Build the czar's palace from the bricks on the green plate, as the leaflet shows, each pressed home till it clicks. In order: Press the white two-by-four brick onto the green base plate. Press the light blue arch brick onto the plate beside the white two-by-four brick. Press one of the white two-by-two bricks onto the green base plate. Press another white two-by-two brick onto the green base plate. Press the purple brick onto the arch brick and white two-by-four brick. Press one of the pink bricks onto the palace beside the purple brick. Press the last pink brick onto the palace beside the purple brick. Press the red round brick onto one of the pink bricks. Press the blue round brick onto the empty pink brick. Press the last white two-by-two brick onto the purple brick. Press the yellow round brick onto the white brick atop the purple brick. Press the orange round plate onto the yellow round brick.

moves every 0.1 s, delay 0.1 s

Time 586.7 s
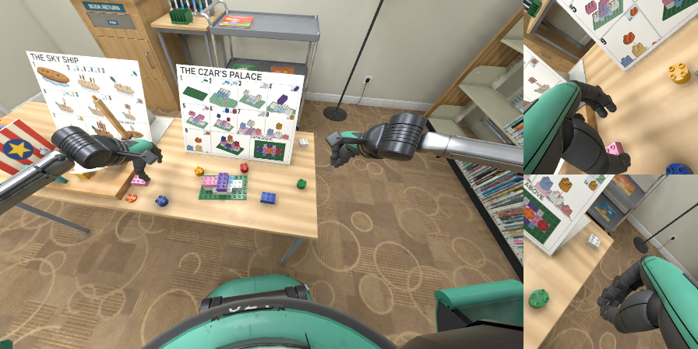C555 R558599329500600500502500600000t515541624i524550625m506550625r490541560l479540555e626533255 L411608332483599500494499400058t515490624i524417625m506416625r490460566l479461559e379557230

L463515502501501503500
L479517501
L492512500500500501500
hold
hold
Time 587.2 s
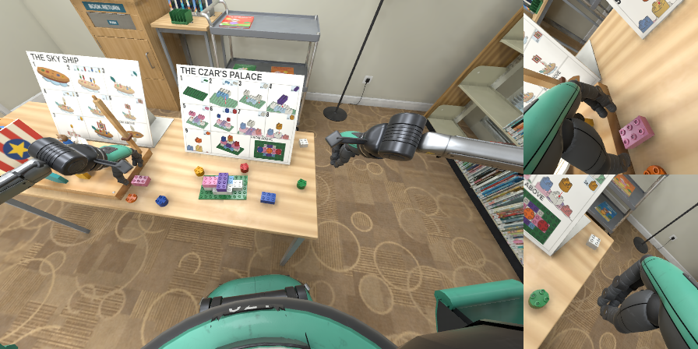C555 R558599329500600500502500600000t515541624i524550625m506550625r490541560l479540555e626533255 L397615332479598501492500400058t515490624i524417625m506416625r490460566l479461560e378555228

hold
hold
L500507500500501500500t500497500i500503500m500502500
L501514501501502500500t500495500i500505500m500505500
L501520501t500495500i500505500
L501521500t500495500i500505500m500504500
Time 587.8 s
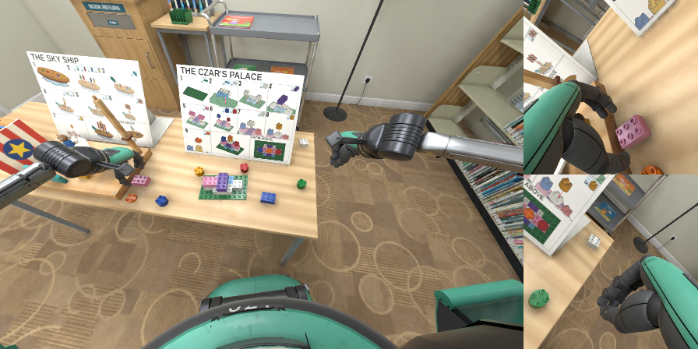C555 R558599329500600500502500600000t515541624i524550625m506550625r490541560l479540555e626533255 L397619333479598502491500400052t515487624i524421625m506420625r490460566l479461560e379558228

L500518500t500496500i500505500m501504500
L500511500500500500500t500496500i500505500m501504500
L500505500t500496500i500505500m500504500
Lt500496500i500505500m500504500
Lt500496500i500505500m500504500
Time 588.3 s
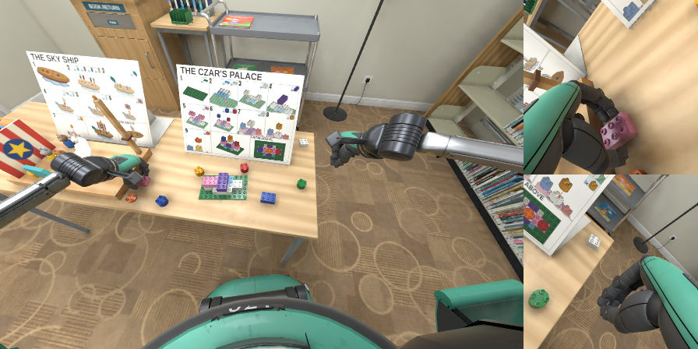C555 R558599329500600500502500600000t515541624i524550625m506550625r490541560l479540555e626533255 L397626333479598502491500400039t515480624i524428625m506426625r490460566l479461560e380560228

Lt500496500i500505500m500504500
Lt500496500i500505500m500504500
L500497500t500496500i500505500m500504500
L500485500t500501500i500500499m500504501
L504472500m500504501
